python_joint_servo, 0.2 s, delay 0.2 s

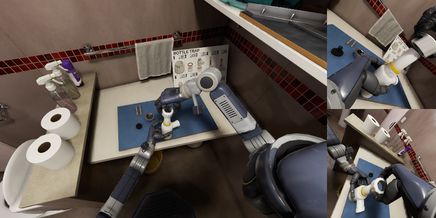R joints 54 48 -64 108 71 -82 -33, 448 -122 1048, 12 6 -99, 35 93 10, 45, tips 15 14 124, 24 73 125, 6 73 125, -10 43 56, -22 42 51. L joints 21 -2 -56 73 -12 12 95, 452 -125 896, 25 -96 -14, -97 -25 0, 51, tips 15 -10 124, 24 -75 125, 6 -76 125, -10 -43 56, -22 -42 51. Torso joints 666. Base. Head -14 52. Camera 106 -19 1520, 60 -15 -79, -24 -97 0
right.servo_j([0.937, 0.835, -1.122, 1.891, 1.239, -1.439, -0.581])
right.gripper.move(0.045)
right.move_thumb(0.015, 0.014, 0.124)
right.move_index(0.024, 0.073, 0.125)
right.move_middle(0.006, 0.073, 0.125)
right.move_ring(-0.010, 0.043, 0.056)
right.move_little(-0.022, 0.042, 0.051)
left.servo_j([0.360, -0.043, -0.975, 1.273, -0.218, 0.214, 1.660])
left.gripper.move(0.051)
left.move_thumb(0.015, -0.010, 0.124)
left.move_index(0.024, -0.075, 0.125)
left.move_middle(0.006, -0.076, 0.125)
left.move_ring(-0.010, -0.043, 0.056)
left.move_little(-0.022, -0.042, 0.051)
torso.move(0.666)
base.move(0.000, 0.000, 0.000)
head.move(-0.246, 0.908)

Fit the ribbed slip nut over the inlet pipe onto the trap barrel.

right.servo_j([0.950, 0.808, -1.131, 1.873, 1.243, -1.432, -0.607])
right.gripper.move(0.030)
right.move_thumb(0.016, 0.037, 0.120)
right.move_index(0.022, 0.063, 0.123)
right.move_middle(0.006, 0.062, 0.122)
right.move_ring(-0.011, 0.042, 0.056)
left.gripper.move(0.037)
left.move_thumb(0.018, -0.048, 0.115)
left.move_index(0.022, -0.057, 0.121)
left.move_middle(0.005, -0.059, 0.119)
left.move_ring(-0.010, -0.043, 0.055)
head.move(-0.243, 0.908)
